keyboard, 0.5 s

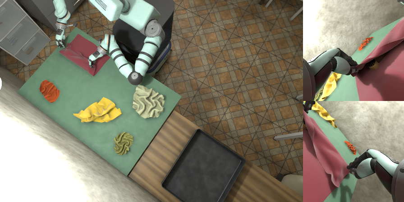R -606 1200 685, -12 93 -36, -29 -38 -88, 0, tips 10 38 101, 20 40 105, 2 42 105. L -403 1200 547, -35 87 -35, 61 50 62, 0, tips 10 -35 104, 18 -40 105, 2 -42 108. Base. Camera 1245, -1 97 25, 100 1 0

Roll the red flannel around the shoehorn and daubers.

L> d11 f12 w7 i3 l3
